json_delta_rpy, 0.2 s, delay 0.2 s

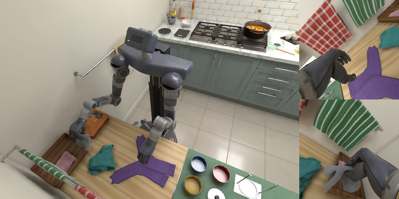R 586 -200 993, 38 2 -92, 92 6 38, 5, tips 11 27 124, 23 46 124, 3 48 126, -12 47 122, -28 88 110. L 446 239 994, 17 -1 -98, -98 6 -17, 47, tips 15 -16 125, 21 -78 125, 4 -78 125, -13 -78 122, -27 -80 109. Base. Camera 688 505 1899, -52 -41 -75, -56 82 -6

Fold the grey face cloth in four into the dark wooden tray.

{"right": {"position": {"x": 0.2, "y": 0.3, "z": -0.1}, "grip": 0.00}, "left": {"position": {"x": 0.2, "y": 0.3, "z": -0.2}}, "base": {"forward": 38.1, "left": -3.2, "turn_left": 2.6}}
